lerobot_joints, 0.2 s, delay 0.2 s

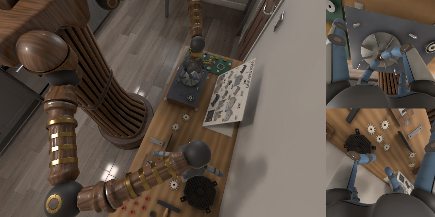R joints 70 86 -84 107 88 -96 -48, 632 -436 1136, 0 0 -100, 10 99 0, 44, tips 0 -32 179, 146 0 157, 0 32 179, -146 0 157. L joints 45 91 -110 118 -100 72 31, 577 161 971, 1 0 -100, 72 -69 1, 15, tips 0 17 163, 121 0 175, 0 -18 163, -124 0 174. Torso joints 421. Base. Camera 558 -538 1938, -11 39 -91, 98 22 -2
{"right_j1.pos": 70.1, "right_j2.pos": 86.3, "right_j3.pos": -84.0, "right_j4.pos": 106.9, "right_j5.pos": 88.0, "right_j6.pos": -96.5, "right_j7.pos": -47.7, "right_grip.pos": 23, "right_thumb_x.pos": 0.0, "right_thumb_y.pos": -31.8, "right_thumb_z.pos": 179.0, "right_index_x.pos": 145.9, "right_index_y.pos": 0.0, "right_index_z.pos": 157.5, "right_middle_x.pos": 0.3, "right_middle_y.pos": 31.8, "right_middle_z.pos": 178.7, "right_ring_x.pos": -146.1, "right_ring_y.pos": 0.0, "right_ring_z.pos": 157.2, "left_j1.pos": 44.8, "left_j2.pos": 90.7, "left_j3.pos": -110.1, "left_j4.pos": 117.8, "left_j5.pos": -99.7, "left_j6.pos": 71.6, "left_j7.pos": 30.9, "left_grip.pos": 8, "left_thumb_x.pos": 0.0, "left_thumb_y.pos": 16.7, "left_thumb_z.pos": 162.7, "left_index_x.pos": 121.2, "left_index_y.pos": 0.0, "left_index_z.pos": 175.2, "left_middle_x.pos": -0.2, "left_middle_y.pos": -18.3, "left_middle_z.pos": 162.9, "left_ring_x.pos": -124.2, "left_ring_y.pos": 0.1, "left_ring_z.pos": 174.1, "t1.pos": 420.8, "forward.pos": 0.0, "left.pos": 0.0, "turn_left.pos": 0.0}

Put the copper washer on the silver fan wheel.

{"right_j1.pos": 70.0, "right_j2.pos": 86.3, "right_j3.pos": -84.0, "right_j4.pos": 106.9, "right_j5.pos": 88.0, "right_j6.pos": -96.5, "right_j7.pos": -47.7, "right_grip.pos": 22, "right_thumb_x.pos": 0.0, "right_thumb_y.pos": -31.2, "right_thumb_z.pos": 179.1, "right_index_x.pos": 146.0, "right_index_y.pos": 0.0, "right_index_z.pos": 157.4, "right_middle_x.pos": 0.3, "right_middle_y.pos": 31.2, "right_middle_z.pos": 179.1, "right_ring_x.pos": -146.2, "right_ring_y.pos": 0.0, "right_ring_z.pos": 157.1, "left_j1.pos": 44.8, "left_j2.pos": 90.7, "left_j3.pos": -110.1, "left_j4.pos": 117.9, "left_j5.pos": -99.7, "left_j6.pos": 71.6, "left_j7.pos": 30.8, "left_grip.pos": 9, "left_thumb_x.pos": 0.0, "left_thumb_y.pos": 18.3, "left_thumb_z.pos": 162.8, "left_index_x.pos": 121.1, "left_index_y.pos": 0.0, "left_index_z.pos": 175.3, "left_middle_x.pos": -0.1, "left_middle_y.pos": -19.8, "left_middle_z.pos": 162.9, "left_ring_x.pos": -125.2, "left_ring_y.pos": 0.1, "left_ring_z.pos": 174.1, "t1.pos": 420.7, "forward.pos": 0.0, "left.pos": 0.1, "turn_left.pos": 0.0}
